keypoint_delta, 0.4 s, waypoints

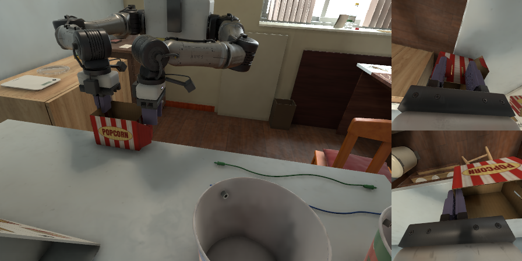R -257 300 605, 0 100 0, 98 0 -19, 2. L -107 302 563, -2 100 1, -11 1 -99, 40. Base. Camera 1250, 2 52 85, 100 -5 0

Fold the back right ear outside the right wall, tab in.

R502500500504499499495500501 L520499498499501499499501499
